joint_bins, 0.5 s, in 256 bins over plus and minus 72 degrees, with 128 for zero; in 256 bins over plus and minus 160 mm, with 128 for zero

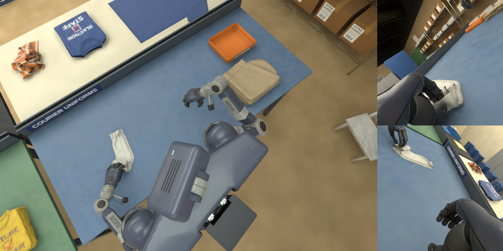R joints 106 55 -71 118 86 -90 -33, 333 -346 973, 0 0 -100, 79 61 0, 44, tips 15 17 124, 21 76 125, 4 76 125, -13 77 122, -28 79 109. L joints 106 33 -107 96 96 -55 -80, 419 177 821, 29 -40 -87, -49 72 -49, 4, tips 17 -42 121, 21 -61 125, 4 -61 125, -13 -58 122, -27 -60 109. Torso joints 580. Base. Camera 17 27 2016, 23 -24 -94, -74 -67 -1

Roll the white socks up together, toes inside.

128 128 128 128 128 128 128 117 128 128 128 128 128 128 128 128 128 128 128 128 128 128 128 128 128 128 128 129 128 127 0 128 127 128 128 128 128 128 128 128 128 128 128 128 128 128 128 128 128 128
